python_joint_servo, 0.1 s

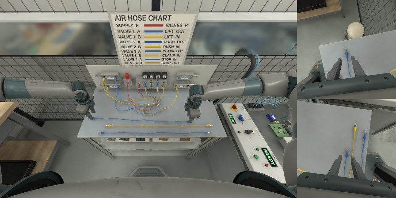R joints 82 46 -117 117 67 -72 171, 479 -277 59, -1 -15 -99, -100 4 0, 38. L joints 87 56 -122 111 70 -65 149, 505 388 60, 0 14 -99, 100 -5 -1, 39. Torso joints 868. Base. Head 0 53. Camera 130 1 735, 60 0 -80, 0 -100 0
right.servo_j([1.432, 0.795, -2.045, 2.045, 1.166, -1.263, 2.978])
right.gripper.move(0.038)
left.servo_j([1.514, 0.982, -2.130, 1.934, 1.215, -1.139, 2.598])
left.gripper.move(0.039)
torso.move(0.868)
base.move(0.000, 0.000, 0.000)
head.move(-0.001, 0.920)

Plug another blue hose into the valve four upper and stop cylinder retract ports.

right.servo_j([1.394, 0.789, -2.040, 2.019, 1.140, -1.251, 2.974])
right.gripper.move(0.022)
left.servo_j([1.481, 0.977, -2.133, 1.905, 1.189, -1.109, 2.605])
left.gripper.move(0.022)
